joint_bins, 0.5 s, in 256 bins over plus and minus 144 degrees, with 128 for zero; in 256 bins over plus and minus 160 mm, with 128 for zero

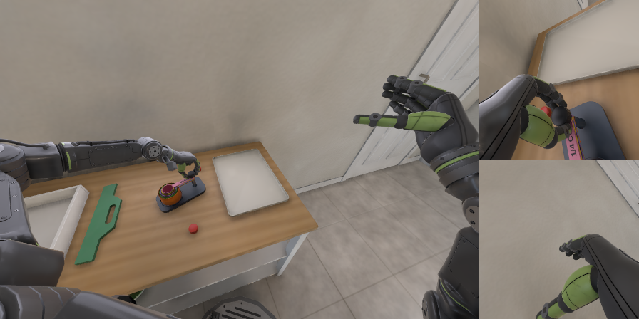R joints 34 30 0 143 30 -65 95, 455 -163 500, 58 81 -2, 77 -54 35, 96, tips 15 -12 123, 21 106 124, 4 106 125, -13 107 122, -28 104 102. L joints 98 66 -122 92 100 -29 -11, 520 340 97, 0 0 -100, -86 51 0, 23, tips 15 -28 124, 24 -66 125, 7 -67 124, -10 -43 56, -22 -42 51. Torso joints 445. Base. Camera 103 20 620, 72 17 -67, 23 -97 0

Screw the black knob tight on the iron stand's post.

128 128 128 128 128 128 128 255 128 128 128 128 128 128 128 128 128 128 128 128 128 128 128 110 121 155 108 147 99 77 21 128 127 128 128 128 128 127 129 128 128 128 128 128 128 128 129 128 128 128
